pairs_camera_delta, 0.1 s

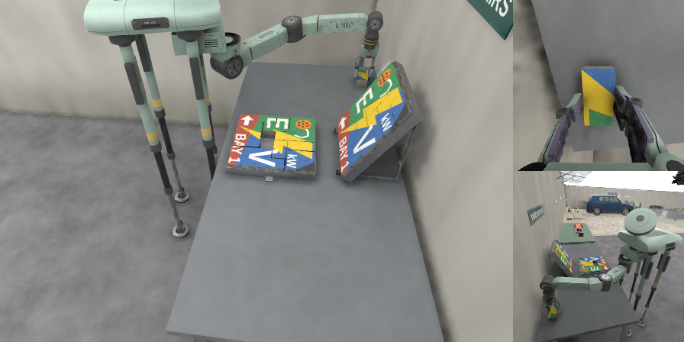R 524 -482 1615, 2 71 71, -97 -16 19, 51. Base. Camera 858, -2 -71 -71

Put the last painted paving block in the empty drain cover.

position x=+0 y=-13 z=-13 rotation rx=-0.1 ry=+0.1 rz=-0.1 grip=-10 | base forward=+0 left=+0 turn_left=+0.0
